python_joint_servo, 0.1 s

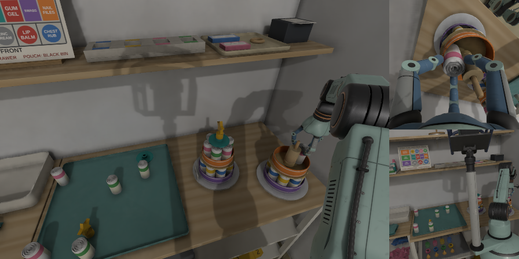R joints 50 40 69 9 70 -138, 390 -448 195, 0 8 -100, 10 99 8, 46, tips 0 -32 146, 26 15 146, -27 15 146. Torso joints 287. Base. Camera 52 178 729, 72 -29 -63, -37 -93 0
arm.servo_j([0.873, 0.704, 1.203, 0.156, 1.217, -2.405])
arm.gripper.move(0.046)
arm.move_thumb(0.000, -0.032, 0.146)
arm.move_index(0.026, 0.015, 0.146)
arm.move_middle(-0.027, 0.015, 0.146)
torso.move(0.287)
base.move(0.000, 0.000, 0.000)

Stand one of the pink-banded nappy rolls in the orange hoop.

arm.gripper.move(0.072)
arm.move_thumb(0.000, -0.044, 0.146)
arm.move_index(0.038, 0.022, 0.146)
arm.move_middle(-0.039, 0.022, 0.146)
